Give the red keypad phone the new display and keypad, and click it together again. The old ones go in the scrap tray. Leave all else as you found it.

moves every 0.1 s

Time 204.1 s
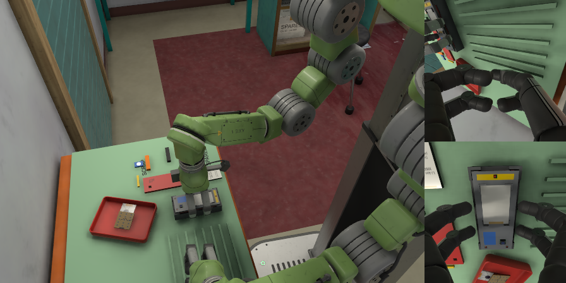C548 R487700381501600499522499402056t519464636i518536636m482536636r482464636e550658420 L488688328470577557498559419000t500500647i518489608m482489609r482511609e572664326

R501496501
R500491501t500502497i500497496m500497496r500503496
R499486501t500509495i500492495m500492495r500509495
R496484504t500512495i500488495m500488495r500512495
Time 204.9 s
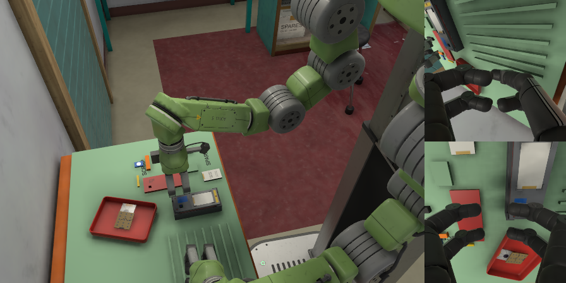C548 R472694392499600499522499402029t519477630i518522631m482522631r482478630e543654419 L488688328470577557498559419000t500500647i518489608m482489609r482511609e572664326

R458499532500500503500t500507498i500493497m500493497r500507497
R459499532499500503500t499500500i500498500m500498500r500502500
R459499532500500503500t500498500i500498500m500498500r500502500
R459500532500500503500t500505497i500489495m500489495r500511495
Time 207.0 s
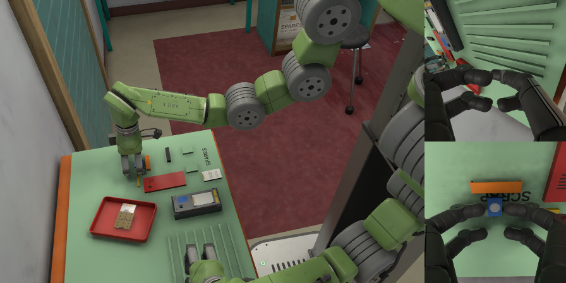C548 R439706417491600498522500402020t519482630i518518631m482518631r482482631e521655423 L488688328470577557498559419000t500500647i518489608m482489609r482511609e572664326

Ri500495500m500495500r500505500
Rt500503500i500496500m500496500r500504500
Rt500499500i500498499m500498499r500502499
R501500500t500501498i500495497m500496497r500504497
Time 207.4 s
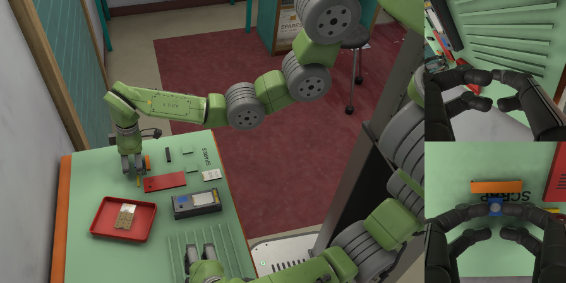C548 R439706417491600498522500402012t519486631i518515631m482513631r482487631e521655423 L488688328470577557498559419000t500500647i518489608m482489609r482511609e572664326

hold
Rt500504498i500494497m500496498r500504498
Ri500495498
Rr500502500
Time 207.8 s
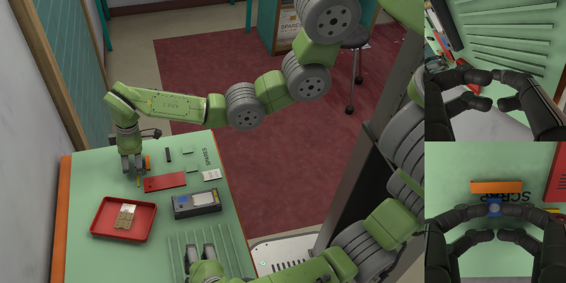C548 R439707417491600498522500402012t519485630i518514630m482509628r482491628e521655423 L488688328470577557498559419000t500500647i518489608m482489609r482511609e572664326

hold
R501496500
R501489500
R502479499
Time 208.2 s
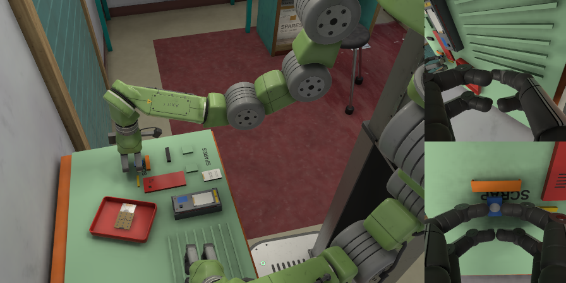C548 R439705417491600498522500402012t519486630i518514631m482508628r482492628e521655423 L488688328470577557498559419000t500500647i518489608m482489609r482511609e572664326

R504467498
R511467490
R523477477
R532488468501500500500
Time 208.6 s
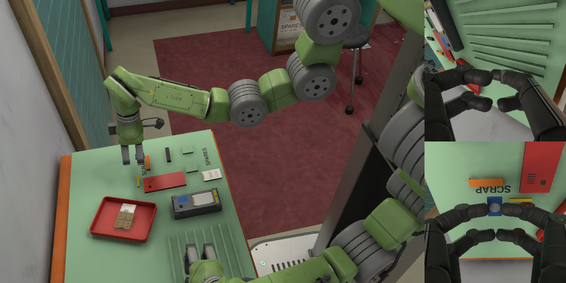C548 R444692412491600498522500402012t519486630i518514631m482508628r482492628e524652421 L488688328470577557498559419000t500500647i518489608m482489609r482511609e572664326

R536495464
R536499463
R536501463
R536501463
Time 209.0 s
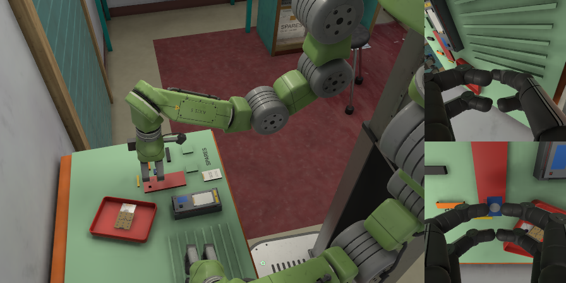C548 R459691396490600499522501402012t519486630i518514631m482508628r482492628e535655418 L488688328470577557498559419000t500500647i518489608m482489609r482511609e572664326

R536501464
R532501468
R525503476
R516503485
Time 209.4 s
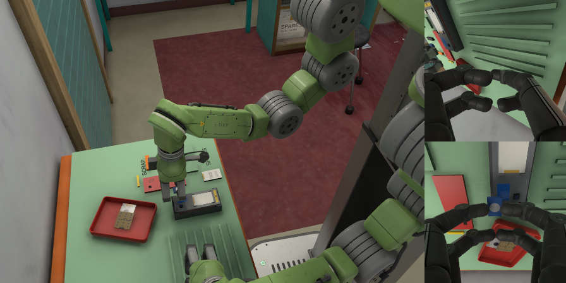C548 R473692382490600499522501402012t519486630i518514631m482508628r482492628e543657416 L488688328470577557498559419000t500500647i518489608m482489609r482511609e572664326

hold
R501500500
R501500501
hold
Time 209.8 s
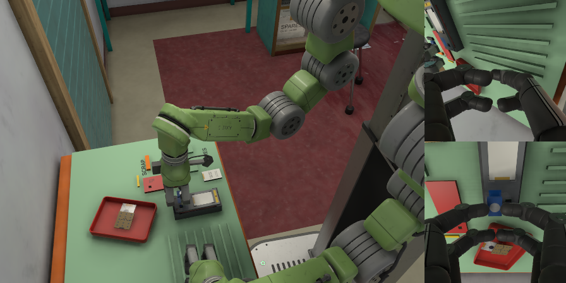C548 R474693380491600499522501402012t519486630i518514631m482508628r482492628e543657416 L488688328470577557498559419000t500500647i518489608m482489609r482511609e572664326

R501504500499500500500
R500511500499501499500
R500514500
R500511501
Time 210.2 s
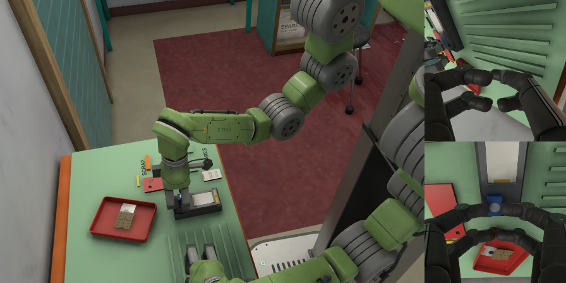C548 R474697380492600498521500402012t519486630i518514631m482508628r482492628e543659416 L488688328470577557498559419000t500500647i518489608m482489609r482511609e572664326

R501506501
R501502501
hold
hold
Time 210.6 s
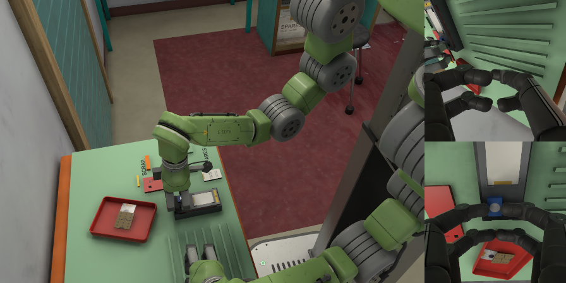C548 R474698380492600498521500402012t519486630i518514631m482508628r482492628e544660417 L488688328470577557498559419000t500500647i518489608m482489609r482511609e572664326

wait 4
R502500501
hold
hold
R501502501
R501504501
R501505501
R501507501
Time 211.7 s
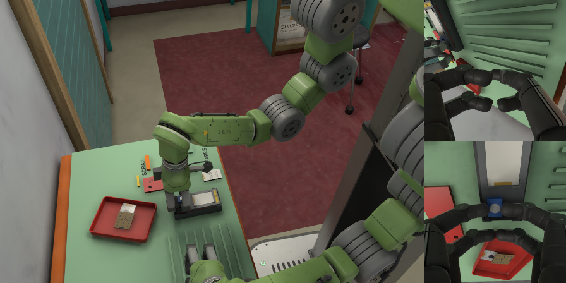C548 R474699380492600498521499402012t519486630i518514630m482508628r482492628e544660417 L488688328470577557498559419000t500500647i518489608m482489609r482511609e572664326

R501509501
R501510501
R502511501
R502511501
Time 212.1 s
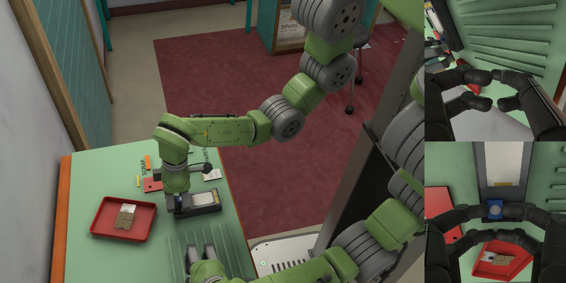C548 R474700380492600497521499402013t519486628i518515629m482508628r482492628e544661417 L488688328470577557498559419000t500500647i518489608m482489609r482511609e572664326

R502511502
R502510502
R502506502
R502501502
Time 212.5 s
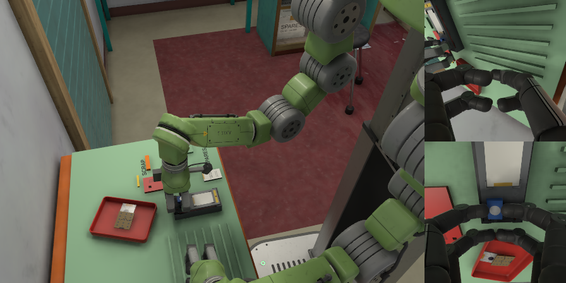C548 R474700380492600497521499402013t519486628i518515628m482508628r482492628e543661417 L489688328470577557498559419000t500500647i518489608m482489609r482511609e572664326

R502498501
R502495501t500503500i500493498
R502495501
hold
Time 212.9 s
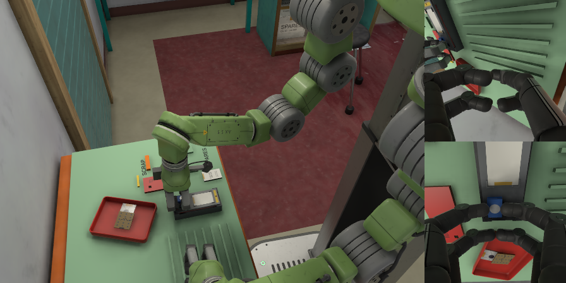C548 R474698381492600498521499402012t519486630i518514630m482508628r482492628e544660417 L488688328470577557498559419000t500500647i518489608m482489609r482511609e572664326

hold
hold
hold
hold
R500499501
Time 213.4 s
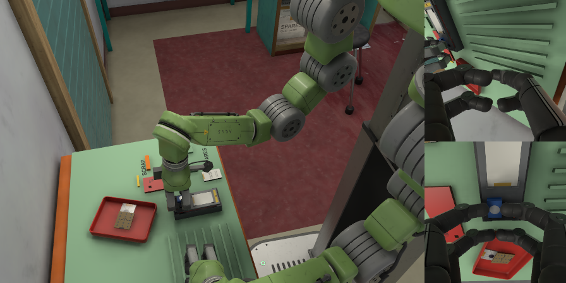C548 R474698381492600498521499402012t519486630i518514630m482508628r482492628e544660417 L488688328470577557498559419000t500500647i518489608m482489609r482511609e572664326

hold
hold
R500499500
R500498500
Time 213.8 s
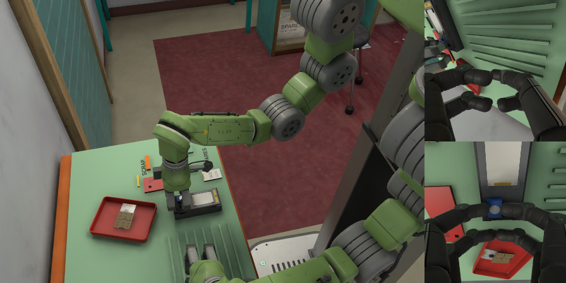C548 R474698380492600498521500402012t519486630i518514630m482508628r482492628e544660417 L488688328470577557498559419000t500500647i518489608m482489609r482511609e572664326

hold
hold
hold
R501503501
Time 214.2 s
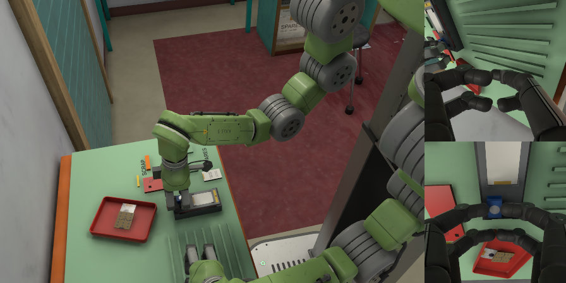C548 R474698380492600498521499402012t519486630i518514630m482508628r482492628e544660417 L488688328470577557498559419000t500500647i518489608m482489609r482511609e572664326

R501507501
R501507500
R501507500
R501509501
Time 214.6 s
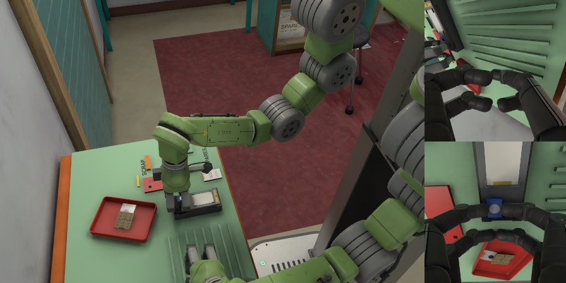C548 R474699380492600498521499402013t519485629i518514629m482508628r482492628e543660417 L488688328470577557498559419000t500500647i518489608m482489609r482511609e572664326

R501510501
R501511501
R502513501
R501514501
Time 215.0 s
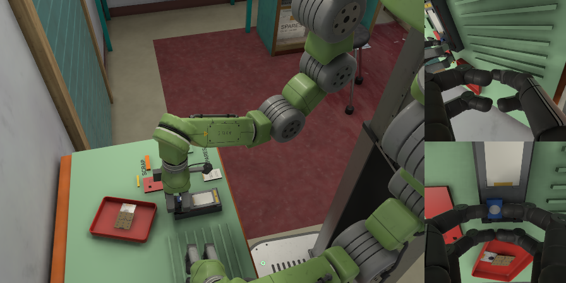C548 R474700380492600497521499402013t519485627i518515628m482508628r482492628e543661417 L489688328470577557498559419000t500500647i518489608m482489609r482511609e572664326

R502515501
R502514502
hold
R502508502
R502503502
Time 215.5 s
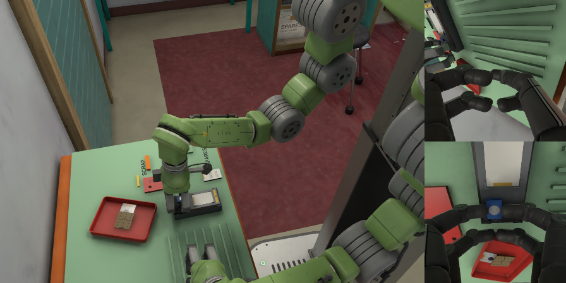C548 R474700380492600497521499402013t519485628i518514627m482508628r482492628e543661416 L489688328470577557498559419000t500500647i518489608m482489609r482511609e572664326

R502498501
R502494501
R502494501
hold
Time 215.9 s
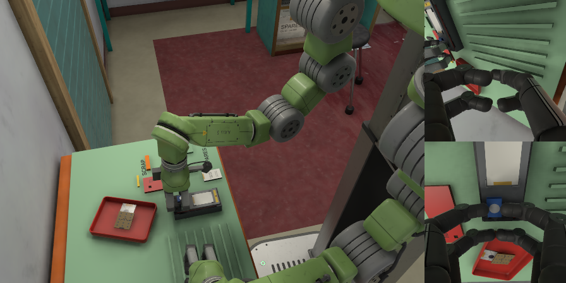C548 R474698380492600498521499402012t519485631i518514630m482508628r482492628e543660417 L488688328470577557498559419000t500500647i518489608m482489609r482511609e572664326

R501498501
hold
hold
R501501500t500505497i500492496m500498499r500501499
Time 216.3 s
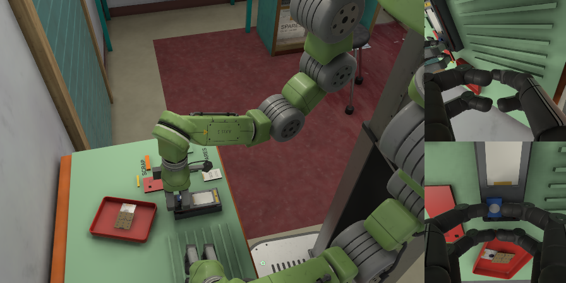C548 R474698381492600498521500402012t519485631i518514630m482508628r482492628e544660417 L488688328470577557498559419000t500500647i518489608m482489609r482511609e572664326

R501502500m500497499r500503499
Rt500502499i500497499m500499500r500501500
Rt500499500i500501500m500502500r500499500
R501500501t500498500i500502500m500503500r500497500
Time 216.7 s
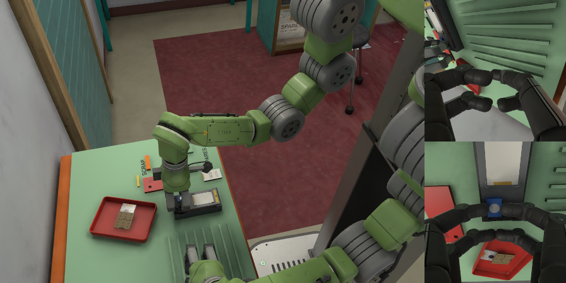C548 R474699380492600498521500402013t519485630i518514630m482508628r482492628e544660417 L488688328470577557498559419000t500500647i518489608m482489609r482511609e572664326

Rt500497500i500503500m500503500r500497500
Rt500496500i500504500m500506501r500493501
Ri500504500m500508502r500492502
Rm500507502r500492502
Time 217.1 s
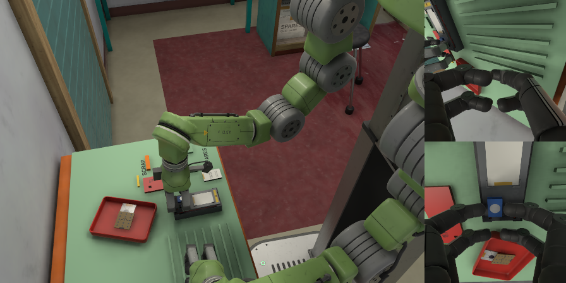C548 R474699381492600498521499402021t519481630i518518630m482515629r482485629e544660417 L488688328470577557498559419000t500500647i518489608m482489609r482511609e572664326

Rm500505502
Rr500497501
Rm500502501
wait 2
R501495500t500495500i500505500m500506500r500494500
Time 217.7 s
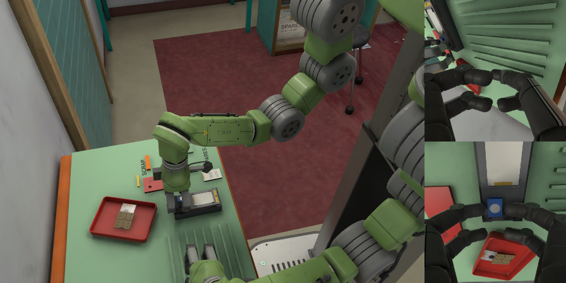C548 R474699381492600498521499402022t519481630i518519630m482519630r482481630e544660417 L488688328470577557498559419000t500500647i518489608m482489609r482511609e572664326

R499491502t500490500i500510500m500510500r500490500
R490491507
R479494514
R470496520
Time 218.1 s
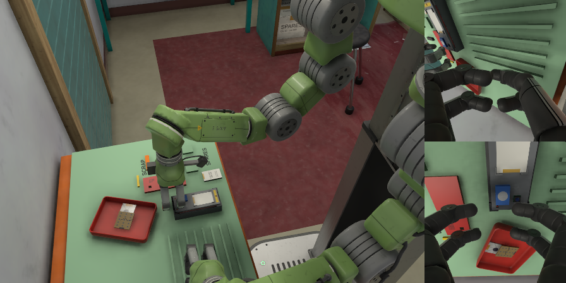C548 R469696384492600498521499402041t519471630i518528630m482528631r482472630e540659416 L488688328470577557498559419000t500500647i518489608m482489609r482511609e572664326

R463498524m500501500
R461500525500501501500
R461500525
R462500525
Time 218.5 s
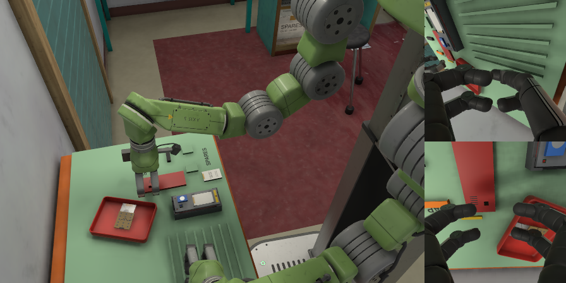C548 R452696394492600497520499402042t519471630i518529630m482529631r482472630e528656416 L488688328470577557498559419000t500500647i518489608m482489609r482511609e572664326

R464503524
R476510517
R488516508
R497512503
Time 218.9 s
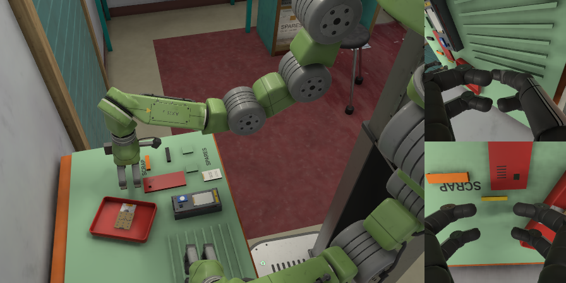C548 R441700402492600498520499402042t519471630i518529630m482529631r482471630e520654418 L488688328470577557498559419000t500500647i518489608m482489609r482511609e572664326

hold
hold
hold
R500507499501500500500
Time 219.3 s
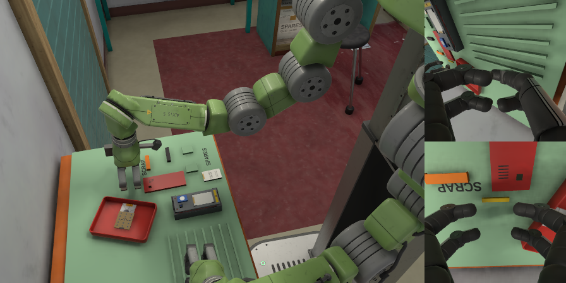C548 R441701402492600498520499402042t519471630i518529630m482529631r482471630e520655418 L488688328470577557498559419000t500500647i518489608m482489609r482511609e572664326

R500514499
R501513499
R501509500
R501504500
